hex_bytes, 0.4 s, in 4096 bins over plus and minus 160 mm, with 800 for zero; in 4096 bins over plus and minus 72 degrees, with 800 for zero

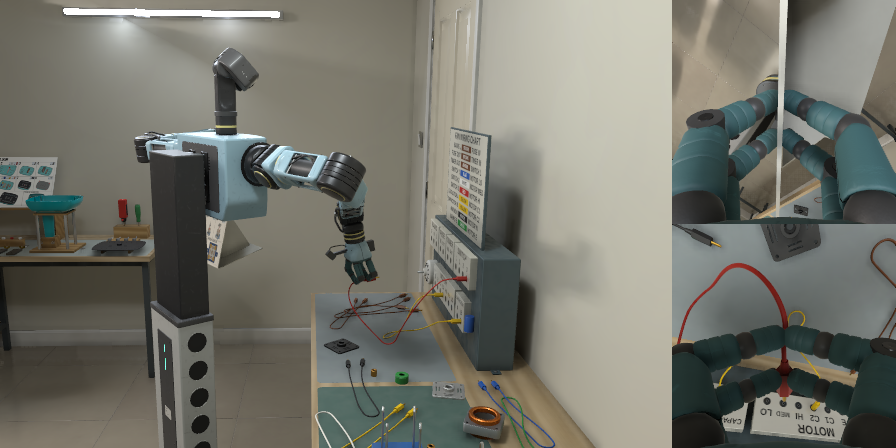R 82 527 1648, 18 98 6, -34 1 94, 0, tips 19 -6 109, 19 7 109, -19 10 108, -19 -10 108. L -472 354 2283, -20 97 -15, 78 25 58, 0, tips 19 4 129, 19 -8 129, -19 -9 130, -19 3 129. Base. Camera 713, 0 21 98, 100 -1 0

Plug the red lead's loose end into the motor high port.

8048017FD800800800FFF800800800800800800800800800800800800800800800800800800FFF8008008008008008008008008008008008008247DD801
